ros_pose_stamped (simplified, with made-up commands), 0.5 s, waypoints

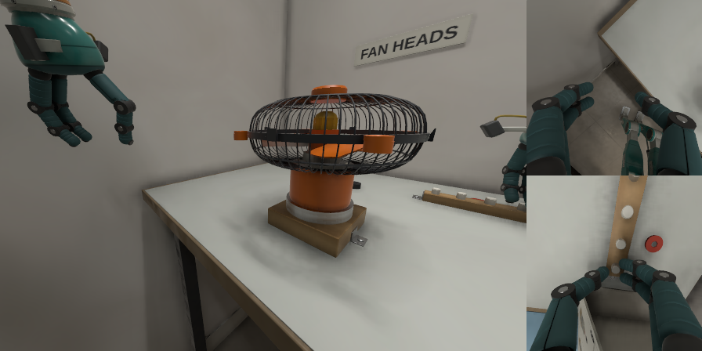R 583 -350 42, 1 0 -100, 96 -28 1, 14, tips 0 -16 146, 12 15 147, -12 15 147. L 405 358 149, 26 10 -96, 27 -96 -2, 58, tips 0 38 146, 12 -37 147, -12 -37 146. Base. Head 15 16. Camera 189 24 164, 93 25 -27, 26 -97 0
right_pose: {position: {x: 0.5826, y: -0.3497, z: 0.0416}, orientation: {x: 0.800, y: 0.600, z: 0.004, w: 0.001}}
right_gripper: {position: 0.0136}
right_thumb: {thumb_x: 0.0000, thumb_y: -0.0159, thumb_z: 0.1456}
right_index: {index_x: 0.0115, index_y: 0.0146, index_z: 0.1467}
right_middle: {middle_x: -0.0115, middle_y: 0.0151, middle_z: 0.1468}
left_pose: {position: {x: 0.4052, y: 0.3584, z: 0.1492}, orientation: {x: -0.981, y: -0.135, z: -0.136, w: 0.030}}
left_gripper: {position: 0.0584}
left_thumb: {thumb_x: 0.0000, thumb_y: 0.0385, thumb_z: 0.1456}
left_index: {index_x: 0.0115, index_y: -0.0370, index_z: 0.1468}
left_middle: {middle_x: -0.0115, middle_y: -0.0370, middle_z: 0.1463}
base: {forward: 0.0000, left: 0.0000, turn_left: 0.000}
head: {pan: 0.262, tilt: 0.278}

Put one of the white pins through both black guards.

right_pose: {position: {x: 0.5826, y: -0.3497, z: 0.0326}, orientation: {x: 0.800, y: 0.600, z: 0.004, w: 0.002}}
right_gripper: {position: 0.0139}
right_thumb: {thumb_x: 0.0000, thumb_y: -0.0134, thumb_z: 0.1456}
right_index: {index_x: 0.0115, index_y: 0.0136, index_z: 0.1469}
right_middle: {middle_x: -0.0115, middle_y: 0.0134, middle_z: 0.1469}
left_pose: {position: {x: 0.4052, y: 0.3583, z: 0.1492}, orientation: {x: -0.981, y: -0.136, z: -0.135, w: 0.031}}
left_gripper: {position: 0.0586}
left_thumb: {thumb_x: 0.0000, thumb_y: 0.0385, thumb_z: 0.1457}
left_index: {index_x: 0.0115, index_y: -0.0371, index_z: 0.1472}
left_middle: {middle_x: -0.0115, middle_y: -0.0373, middle_z: 0.1463}
base: {forward: -0.0001, left: -0.0001, turn_left: 0.000}
